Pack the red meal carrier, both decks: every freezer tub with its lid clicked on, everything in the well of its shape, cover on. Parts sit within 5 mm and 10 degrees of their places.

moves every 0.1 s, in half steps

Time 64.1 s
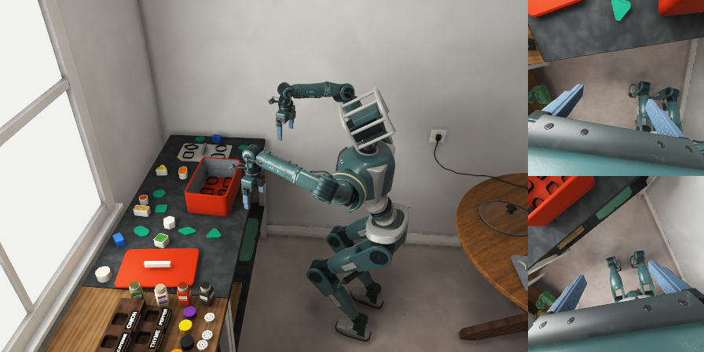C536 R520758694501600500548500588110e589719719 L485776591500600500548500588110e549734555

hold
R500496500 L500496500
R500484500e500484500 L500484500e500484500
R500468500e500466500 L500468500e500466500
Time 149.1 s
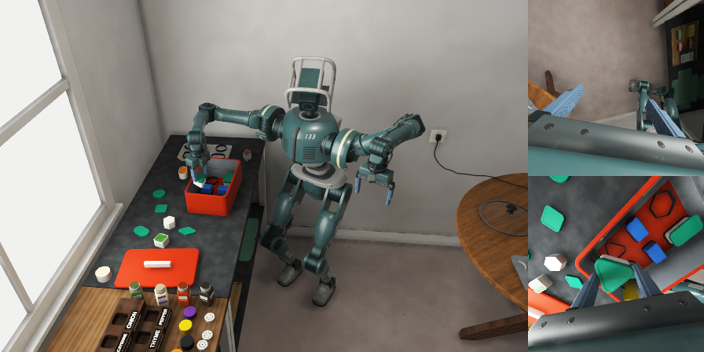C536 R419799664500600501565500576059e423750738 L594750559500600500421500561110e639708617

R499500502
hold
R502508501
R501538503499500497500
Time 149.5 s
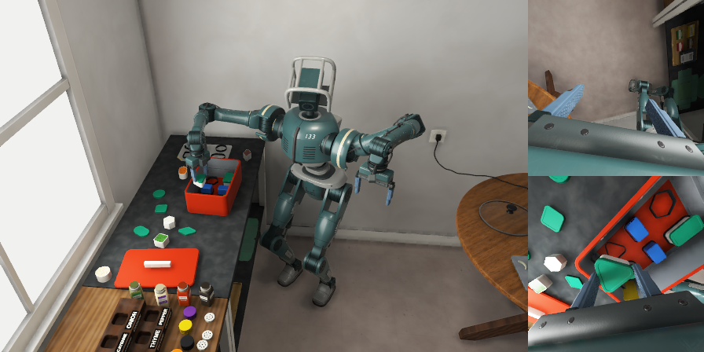C536 R419799664500600501565500576059e423751738 L594750559500600500421500561110e639708617

R501570503
R499588502
R500590500
R500576500
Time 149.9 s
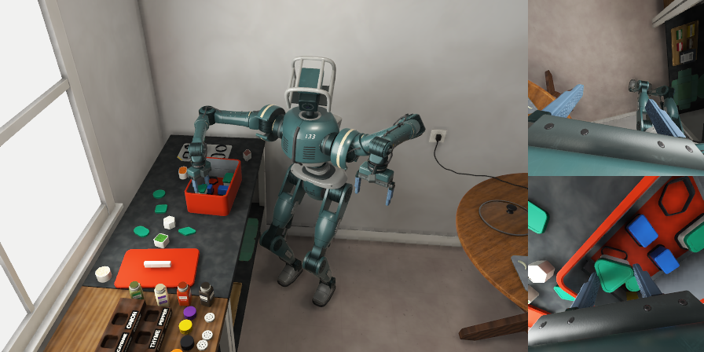C536 R419817664501600500565499576059e423756739 L594750559500600500421500561110e639708617

R500558500e498510495
R500540500e498504495
R500528500
R500522500
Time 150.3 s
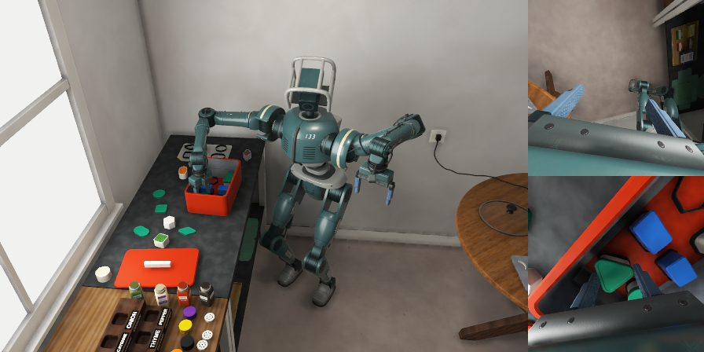C536 R419827664501600500565499576059e423758738 L594750559500600500421500561110e639708617

R500520500
R500512500
hold
hold
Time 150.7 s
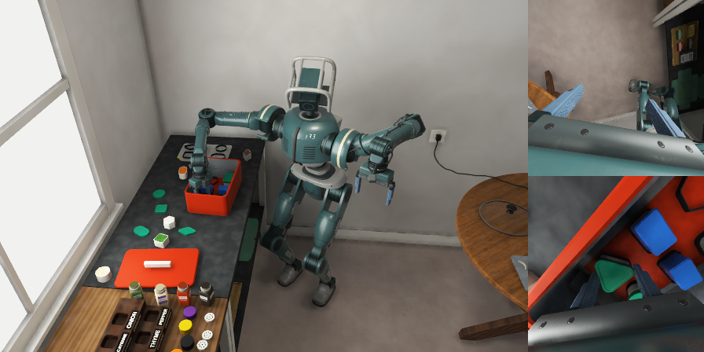C536 R419829664501600500565499576059e423758737 L594750559500600500421500561110e639708617

R500504500500500500513
R500502500
hold
hold
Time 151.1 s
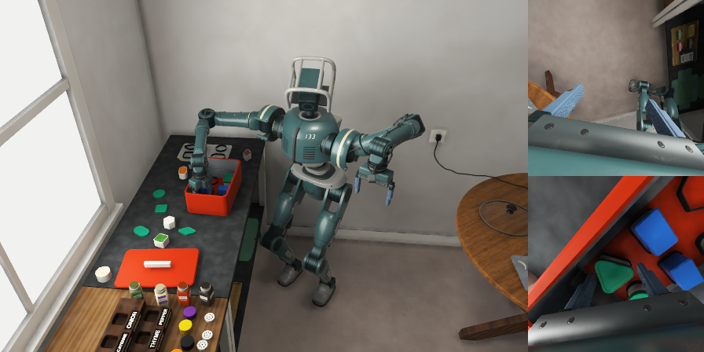C536 R419829664501600500565499576072e423758737 L594750559500600500421500561110e639708617

hold
hold
R500488500
R502476501500500500460
R504470500500500500460
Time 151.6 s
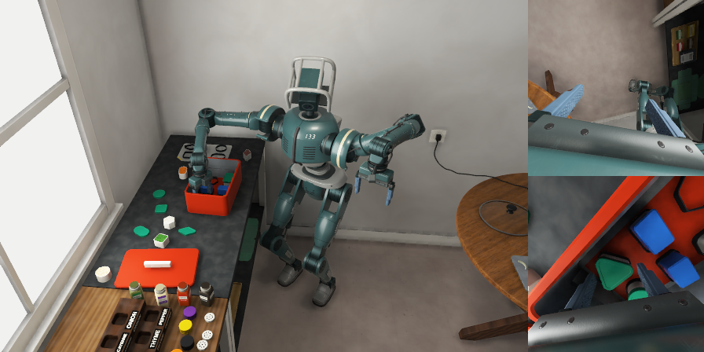C536 R419826664501600500565500576070e423758738 L594750559500600500421500561110e639708617

R512470496500500500460
R532480490
R552494485
R561500484
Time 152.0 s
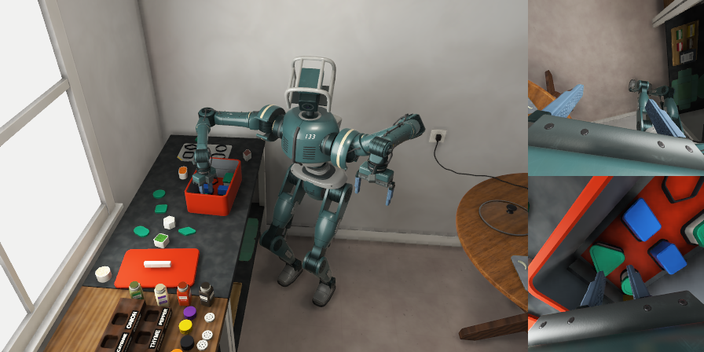C536 R426822662501600500565500576034e423757737 L594750559500600500421500561110e639708617

R561500484
R551504487
R537510489
R519516495e497500486
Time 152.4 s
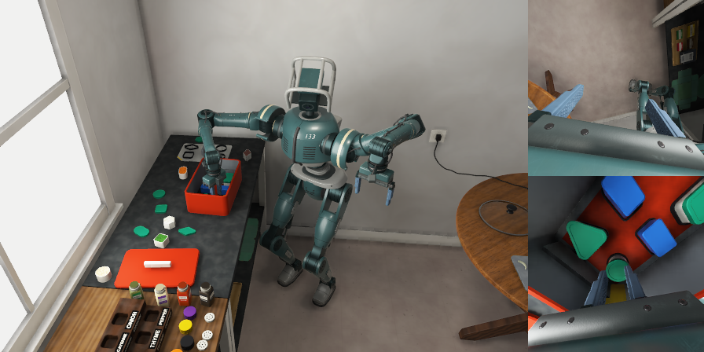C536 R437823660501600500565500576030e422757732 L594750559500600500421500561110e639708617

R505520498e499498493
R500518500
R500514500
R500510500
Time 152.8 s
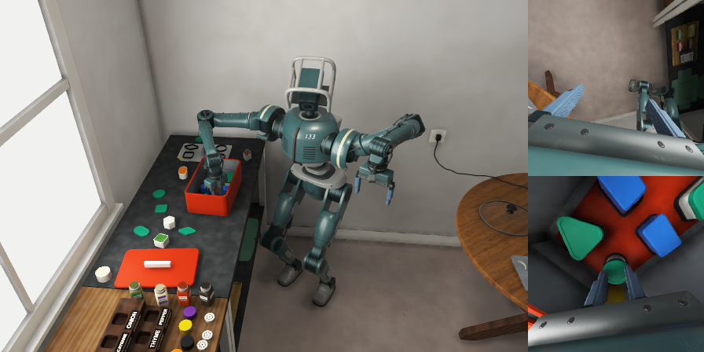C536 R438827659501600500565500576030e422758731 L594750559500600500421500561110e639708617

hold
hold
R500512500
R500522500
R500530500
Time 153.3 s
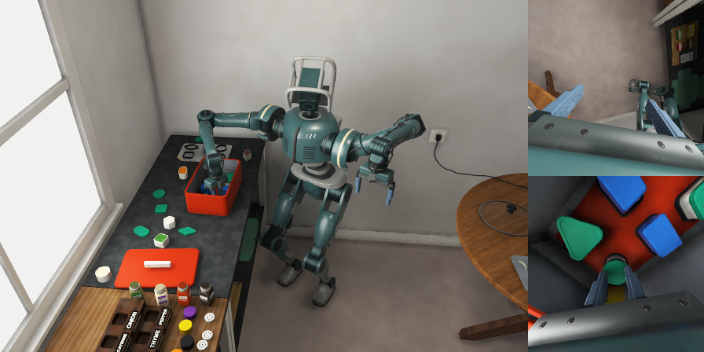C536 R438827659500600500565500576030e422758731 L594750559500600500421500561110e639708617

R500538500
R500540500
hold
hold
R499518502
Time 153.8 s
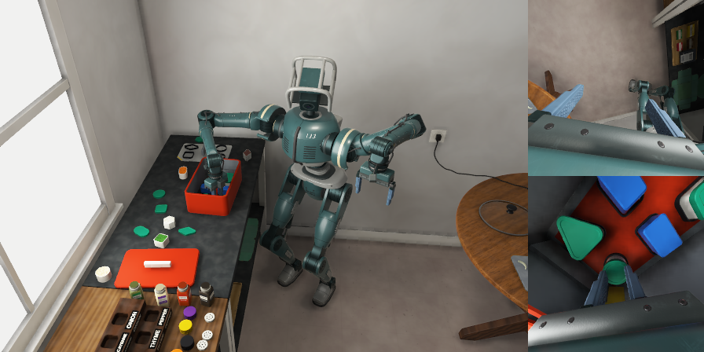C536 R438827659500600500565500576030e422758731 L595750559500600500421500561110e639708617

R498496504500500500500
R496466514499506502500
R492438529499512502540
R484430560501516503540
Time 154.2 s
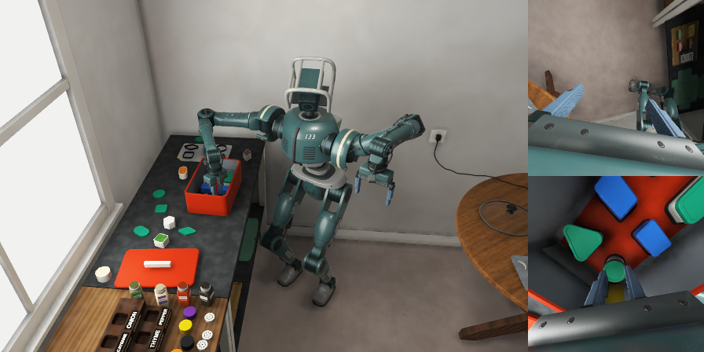C536 R437820662500600500568500573030e423756735 L594750559500600500421500561110e639708617

R475436591502518501540
R472450610502520501533
R470464618504520502500
R467474621504520502500
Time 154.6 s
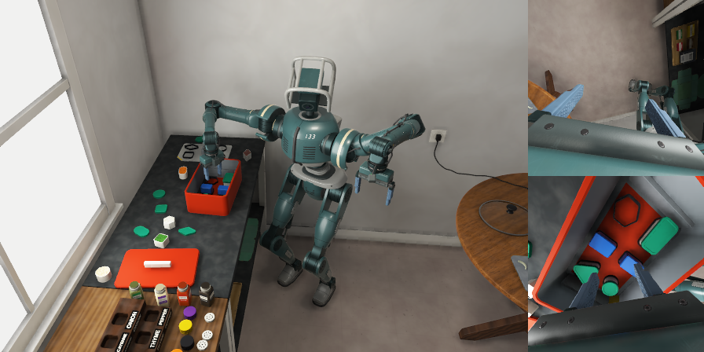C536 R431809685498600501578500562066e431756759 L594750559500600500421500561110e639708617

R466480622504520502500
R468486623504520502500
R468488623504520502500e582528584
R468492623504520502500
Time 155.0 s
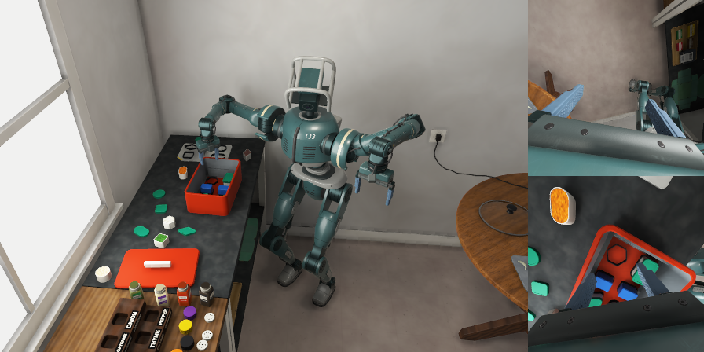C536 R424805711497600503587500550072e447760780 L594750559500600500421500561110e639708617

R468496623503522499500
R468498623504522500500e578488552
R466500622504520502500e577474545
R466500622504520502500
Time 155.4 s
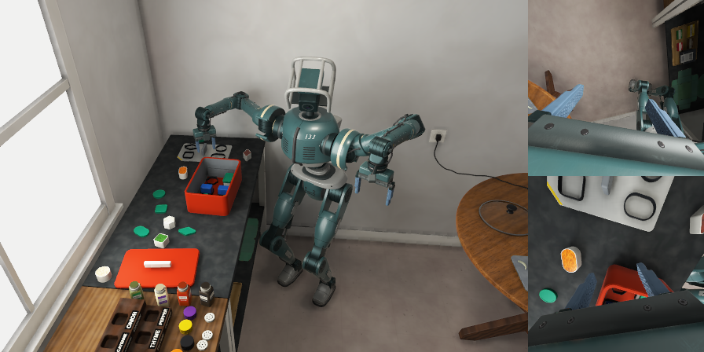C536 R417804738498600506594500535072e465760792 L594750559500600500421500561110e639709617

R468500623504520502500
R468504623504520502500
R468506623504520502500e536500513
R468510623504520500500e523504507 Le498504499
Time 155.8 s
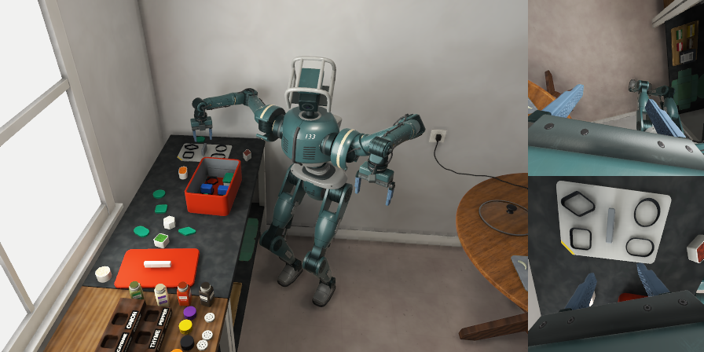C536 R410804765499600508598500521072e476758797 L594750559500600500421500561110e639709617

R466512622504520500500e514504504
R467516621504520502500e502496501
R468522619504520502500e496498498
R469528617504522502500e483502495
